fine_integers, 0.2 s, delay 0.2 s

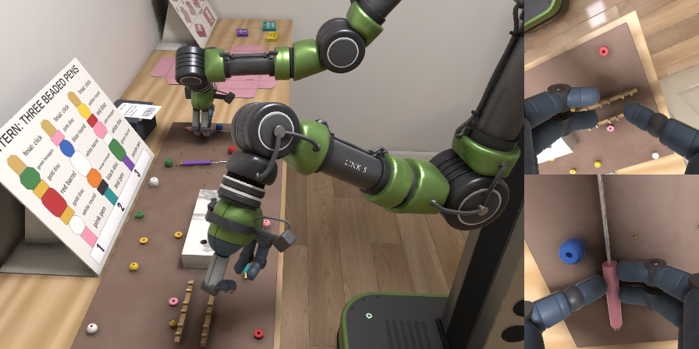R 641 -267 22, 0 -5 -100, 11 99 -5, 7, tips 0 -12 129, 12 12 130, -12 12 131. L 488 372 135, 0 0 -100, 50 87 0, 20, tips 0 19 129, 12 -18 130, -12 -18 130. Base. Camera 423 858 666, 5 -82 -57, -100 -6 0
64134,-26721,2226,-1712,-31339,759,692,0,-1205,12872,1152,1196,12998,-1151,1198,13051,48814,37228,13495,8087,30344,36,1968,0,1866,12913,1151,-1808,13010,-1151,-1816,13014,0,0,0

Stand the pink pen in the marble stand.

63980,-19765,8214,-2409,-31977,-4721,0,0,-839,12674,1151,828,12806,-1151,891,12889,48814,37245,13493,8065,30338,29,1968,0,1888,12909,1151,-1836,13024,-1151,-1844,13028,11,20,2
